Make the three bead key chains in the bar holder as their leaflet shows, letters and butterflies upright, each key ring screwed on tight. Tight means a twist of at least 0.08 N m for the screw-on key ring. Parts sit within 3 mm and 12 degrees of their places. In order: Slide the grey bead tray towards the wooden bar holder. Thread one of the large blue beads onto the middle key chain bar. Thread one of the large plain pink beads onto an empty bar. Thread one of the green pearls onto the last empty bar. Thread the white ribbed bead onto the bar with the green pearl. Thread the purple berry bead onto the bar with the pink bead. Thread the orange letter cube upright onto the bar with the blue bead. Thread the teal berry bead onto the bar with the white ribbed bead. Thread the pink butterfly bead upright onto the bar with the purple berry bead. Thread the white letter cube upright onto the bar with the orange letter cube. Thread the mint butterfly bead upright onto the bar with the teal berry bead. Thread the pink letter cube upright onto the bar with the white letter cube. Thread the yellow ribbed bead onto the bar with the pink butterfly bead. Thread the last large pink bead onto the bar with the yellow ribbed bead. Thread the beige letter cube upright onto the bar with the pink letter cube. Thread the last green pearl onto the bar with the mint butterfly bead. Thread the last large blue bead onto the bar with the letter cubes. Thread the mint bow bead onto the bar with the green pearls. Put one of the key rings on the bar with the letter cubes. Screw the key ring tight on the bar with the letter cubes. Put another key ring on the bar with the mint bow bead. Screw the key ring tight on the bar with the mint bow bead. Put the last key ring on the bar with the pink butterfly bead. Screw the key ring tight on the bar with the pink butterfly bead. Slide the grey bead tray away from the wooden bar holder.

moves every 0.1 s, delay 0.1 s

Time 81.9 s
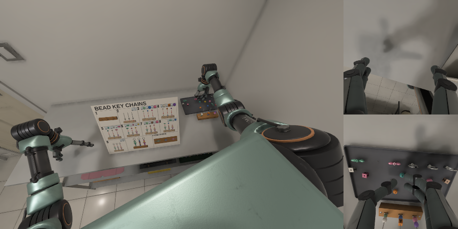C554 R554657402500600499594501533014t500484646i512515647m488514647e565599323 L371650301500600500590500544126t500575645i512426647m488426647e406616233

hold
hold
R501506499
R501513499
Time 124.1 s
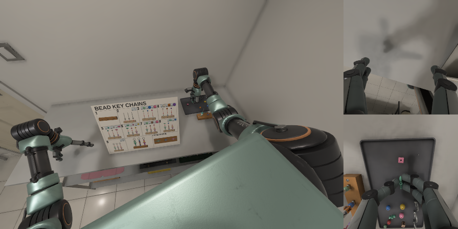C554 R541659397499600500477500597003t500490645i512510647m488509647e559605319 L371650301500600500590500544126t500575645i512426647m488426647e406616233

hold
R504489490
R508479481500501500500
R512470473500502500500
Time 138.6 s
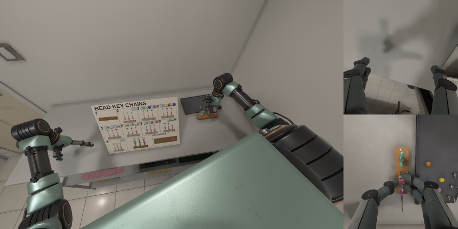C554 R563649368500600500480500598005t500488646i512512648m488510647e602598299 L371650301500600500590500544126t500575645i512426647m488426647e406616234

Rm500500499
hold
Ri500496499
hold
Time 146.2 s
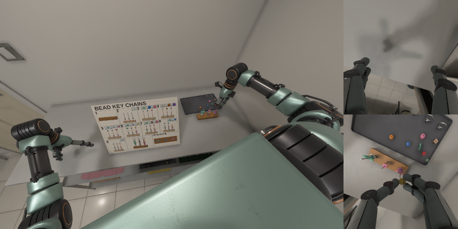C554 R576637370500600500578500563007t500488646i512513647m488512646e615576300 L371650301500600500590500544126t500575645i512426647m488426647e406616234

hold
hold
R498501499
R495503499
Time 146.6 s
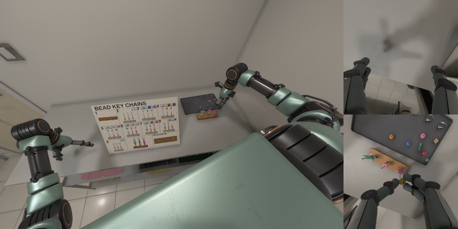C554 R576637370500600500578500563007t500488646i512513647m488512646e615576301 L371650301500600500590500544126t500575645i512426647m488426647e406616234

R496505499
R499504498
R500502498
hold
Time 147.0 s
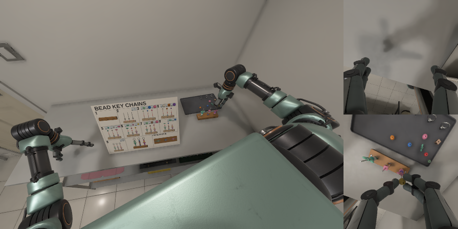C554 R575640370500600500578500563007t500488646i512513647m488512646e613580300 L371650301500600500590500544126t500575645i512426647m488426647e406616233

hold
hold
R500507499
R500516499
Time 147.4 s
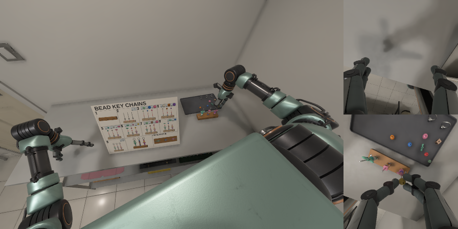C554 R574640370500600500578500563007t500488646i512513647m488512646e613581300 L371650301500600500590500544126t500575645i512426647m488426647e406616234

R501518499
R501515499
R500507498
R500501498
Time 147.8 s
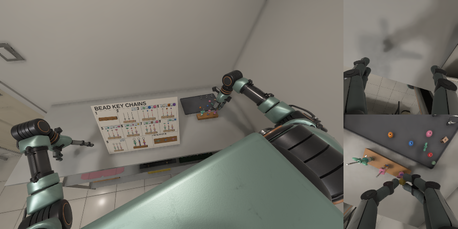C554 R575648370500600500578500563007t500488646i512512647m488512646e610587299 L371650301500600500590500544126t500575645i512426647m488426647e406616233

hold
hold
Rt500501500i500499500m500499500
Rt500499500i500499500m500499500
Rt500498500i500502500m500502500
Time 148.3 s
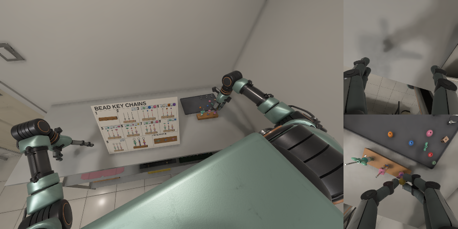C554 R575648370500600500578500563007t500488646i512513647m488512646e610587299 L371650301500600500590500544126t500575645i512426647m488426647e406616234

Rt500497500i500503500m500503500
Rt500497500i500504500m500505500
Rt500497500m500503500
hold
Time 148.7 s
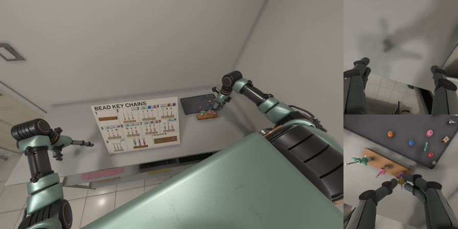C554 R575648370500600500578500563013t500485646i512515647m488515646e610587299 L371650301500600500590500544126t500575645i512426647m488426647e406616234

hold
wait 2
R500486499
R499473499
R496470498500499500500
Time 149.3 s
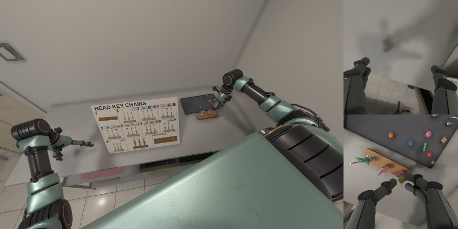C554 R575644370500600500578500563016t500483646i512517647m488516646e611586299 L371650301500600500590500544126t500575645i512426647m488426647e406616233

R489474498500498500500
R477484498500496500500
R468494497500494500500
R475503498500495500500
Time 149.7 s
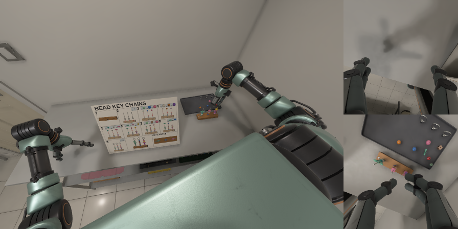C554 R567635370500600500575500566016t500483646i512517647m488516646e610585302 L371650301500600500590500544126t500575645i512426647m488426647e406616234

R487508498
R496507498
hold
hold
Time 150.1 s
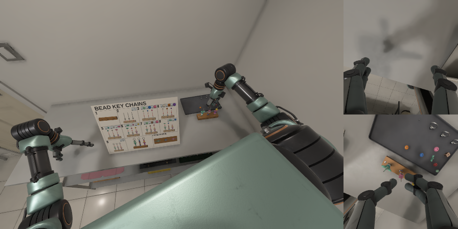C554 R562638370500600500573500569016t500483646i512517647m488516646e603594302 L371650301500600500590500544126t500575645i512426647m488426647e406616233

hold
R500512499
R500525499
R500527498
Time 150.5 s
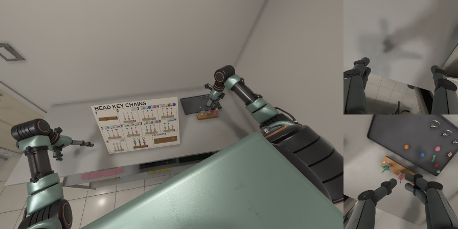C554 R562642370500600500573500569016t500483646i512517647m488516646e602595302 L371650301500600500590500544126t500575645i512426647m488426647e406616234

R500520499
R500511499
hold
hold
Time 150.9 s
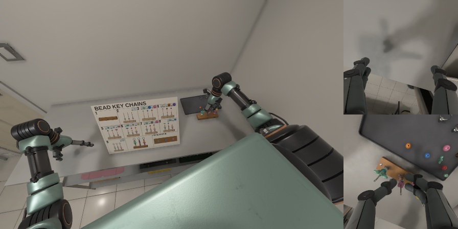C554 R562650370500600500573500569016t500483646i512517647m488516646e599600300 L371650301500600500590500544126t500575645i512426647m488426647e406616233

hold
Rt500506500i500494500m500495500
hold
Rt500506500i500494500
Rt500506500i500494500m500495500
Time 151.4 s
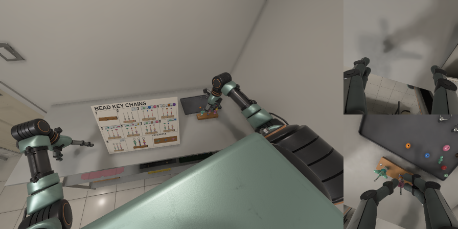C554 R562650370500600500573500569008t500488646i512512647m488513647e599600300 L371650301500600500590500544126t500575645i512426647m488426647e406616234

Rt500501500i500494500m500500499
Rt500500499i500494499m500500499
Rt500505498i500498499m500496499
hold
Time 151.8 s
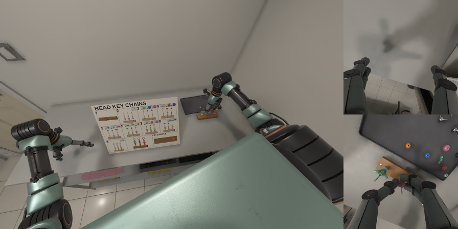C554 R562650370500600500573500569004t500489646i512506647m488513647e599600300 L371650301500600500590500544126t500575645i512426647m488426647e406616234

R500499499500502500500
R500499499500506500500t500503499
R500499499500509500500
R500499499500510500500
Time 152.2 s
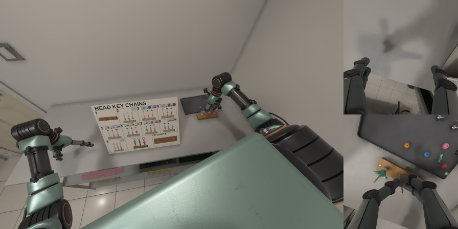C554 R562650370500600500577500564002t500491646i512506646m488513648e599600300 L371650301500600500590500544126t500575645i512426647m488426647e406616234

R501500499500508500500
hold
R500499499
hold
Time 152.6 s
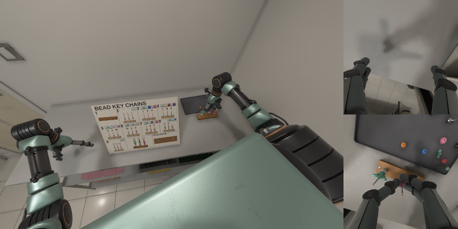C554 R562650370500600500582500557002t500490646i512506646m488513648e599600300 L371650301500600500590500544126t500575645i512426647m488426647e406616234

hold
Rt500502499m500496499
Rt500501500m500499500
Rt500499500i500501500m500501500
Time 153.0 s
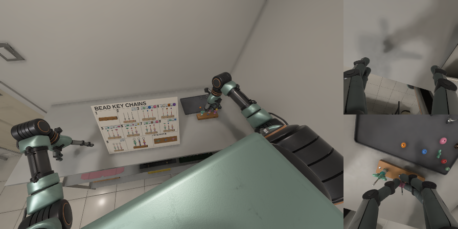C554 R562650370500600500582500557002t500490646i512506646m488513648e599600300 L371650301500600500590500544126t500575645i512426647m488426647e406616234

Rt500498500i500502500m500502500
Rt500497500i500504500m500503500
Rt500496500i500505500m500504500
Rt500494499i500508500m500504499
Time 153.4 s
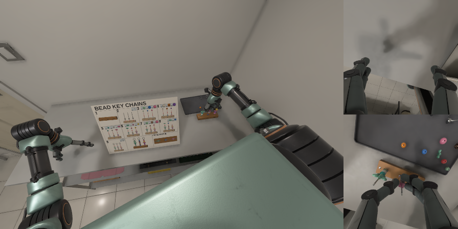C554 R562650370500600500582500557007t500488646i512509646m488516648e599600300 L371650301500600500590500544126t500575645i512426647m488426647e406616234

Rm500501499
Rm500499499
Rt500499500
hold
hold
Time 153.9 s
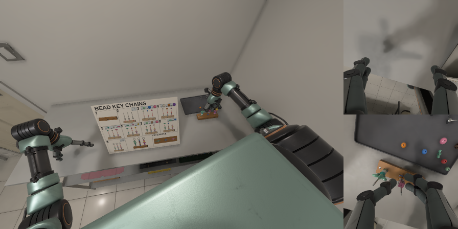C554 R562650370500600500582500557017t500483645i512516646m488517647e599600300 L371650301500600500590500544126t500575645i512426647m488426647e406616234

R500483499
R500469499
R502467502
R504473509500501500500
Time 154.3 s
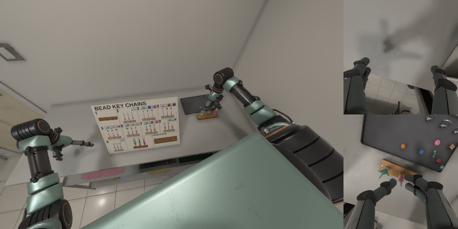C554 R562642370500600500582500557016t500483645i512516646m488517647e601597301 L371650301500600500590500544126t500575645i512426647m488426647e406616233

R509488525500502500500
R514505540500503500500
R516517547500504500500
R516524547501504500500
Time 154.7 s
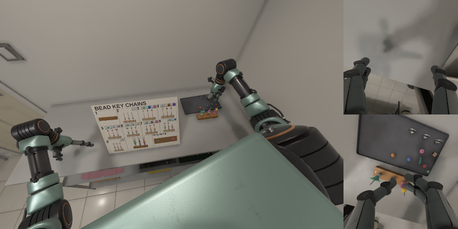C554 R567639383499600499584501554016t500483645i512516646m488517647e595597309 L371650301500600500590500544126t500575645i512426647m488426647e406616234

R515527540501504499500
R513529535501504499500
R509528525
R505526514
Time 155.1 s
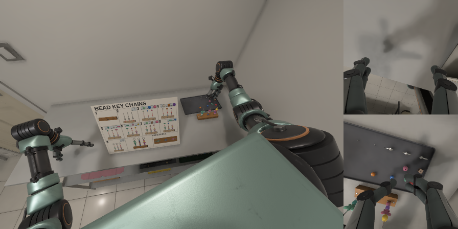C554 R573651400499600499587502549016t500483645i512516646m488517647e579596320 L371650301500600500590500544126t500575645i512426647m488426647e406616233

R502520505
hold
R500500499501500499500
hold
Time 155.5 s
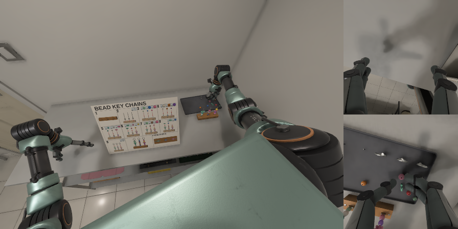C554 R574658403500600500587501549016t500483645i512516646m488517647e574595323 L371650301500600500590500544126t500575645i512426647m488426647e406616233

R500499499
R500503499
R500509499
R499513499
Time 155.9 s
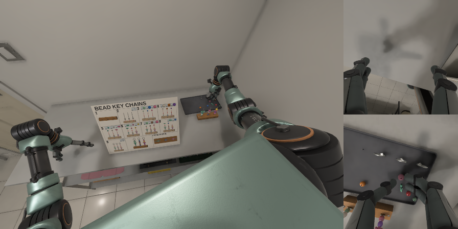C554 R574659403500600500587500549016t500483645i512516646m488517647e574595323 L371650301500600500590500544126t500575645i512426647m488426647e406616233

R499511499
R500507499
hold
hold
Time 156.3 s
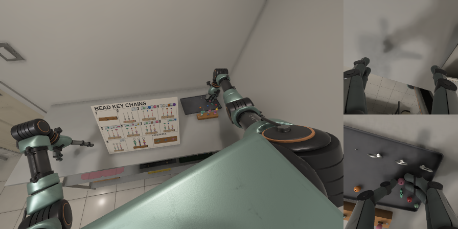C554 R574664403500600500587500549016t500483645i512516646m488517647e572595324 L371650301500600500590500544126t500575645i512426647m488426647e406616233

hold
R500499498t500505500i500496500m500495500
hold
Rt500505500m500495500
Rt500505500i500496500m500495500
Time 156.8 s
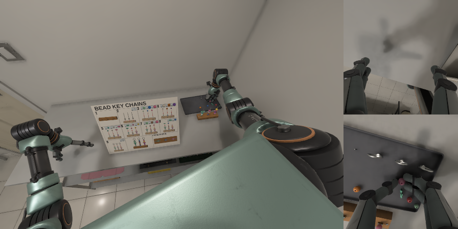C554 R574664403500600500587500549009t500487645i512513646m488513647e572595324 L371650301500600500590500544126t500575645i512426647m488426647e406616233

Rt500501500i500496500m500495500
Ri500499501m500499500
Rt500502499i500500499m500498499
Rt500503499
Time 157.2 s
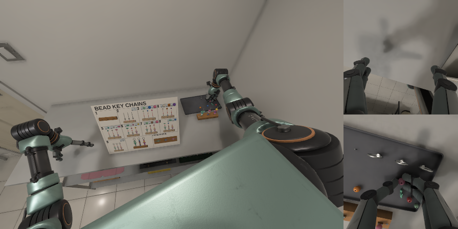C554 R574664403500600500587500549007t500487646i512511647m488511647e572595324 L371650301500600500590500544126t500575645i512426647m488426647e406616233

R500494499i500500499
R500484499m500499499
R500482499
hold
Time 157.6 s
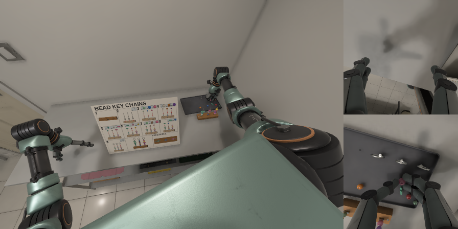C554 R574660403500600500587500549007t500488646i512512646m488512647e573595324 L371650301500600500590500544126t500575645i512426647m488426647e406616233

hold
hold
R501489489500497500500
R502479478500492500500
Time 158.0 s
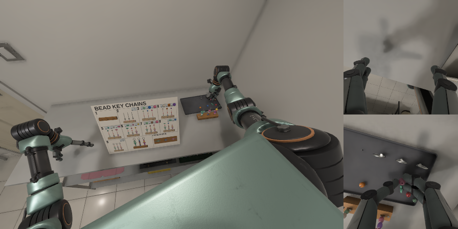C554 R574659403500600500587500549007t500488646i512512646m488512647e573595324 L371650301500600500590500544126t500575645i512426647m488426647e406616233

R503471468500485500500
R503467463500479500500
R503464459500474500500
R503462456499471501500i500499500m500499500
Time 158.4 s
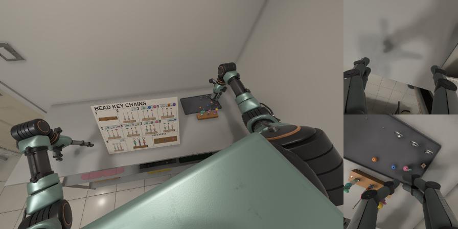C554 R575646390501600501572499569005t500489645i512512646m488511646e588598313 L371650301500600500590500544126t500575645i512426647m488426647e406616233

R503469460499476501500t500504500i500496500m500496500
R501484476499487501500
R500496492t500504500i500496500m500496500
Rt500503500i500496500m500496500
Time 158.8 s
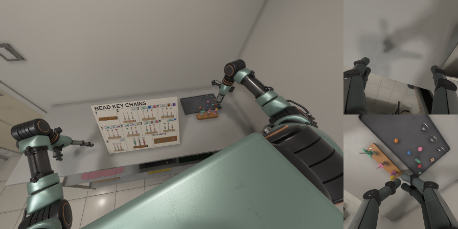C554 R575637377500600501550499586000t500493645i512509646m488508646e607587305 L371650301500600500590500544126t500575645i512426647m488426647e406616234

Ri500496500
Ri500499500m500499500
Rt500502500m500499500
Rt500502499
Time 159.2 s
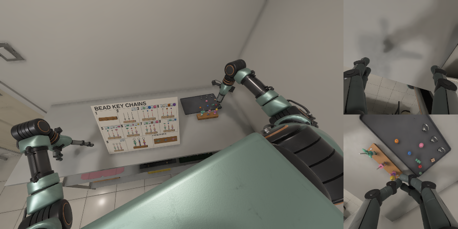C554 R576637377500600500550500586000t500494645i512506646m488505647e607586304 L371650301500600500590500544126t500575645i512426647m488426647e406616233

hold
Ri500499500m500498499
R499500500
R496504510500504500500t500499500i500501500m500501500
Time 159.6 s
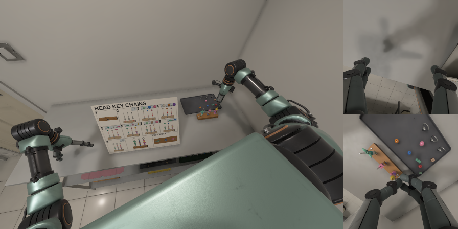C554 R576637377500600500550500586000t500495645i512506646m488505647e607586304 L371650301500600500590500544126t500575645i512426647m488426647e406616233

R493509523501509500500t500493500i500506500m500506500
R488517537501519500500t500489500i500509500m500510500
R485523545500527500500t500489500i500509500m500510500
R483527543500528499500
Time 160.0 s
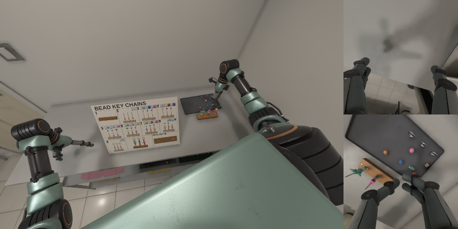C554 R572643389499600500567501574007t500487645i512512646m488511646e594596311 L371650301500600500590500544126t500575645i512426647m488426647e406616234

R485529538500526499500m500503500
R491526523501517499500
R496523511502508499500
R499515503
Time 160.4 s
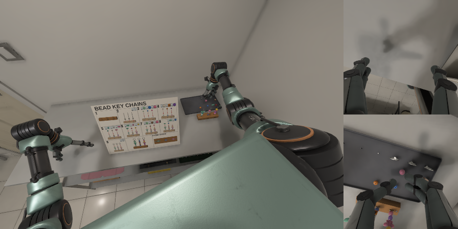C554 R567655403499600499587501550016t500483645i512516646m488516647e573596323 L371651301500600500590500544126t500575645i512426647m488426647e406616233

hold
R500500499
hold
hold
hold
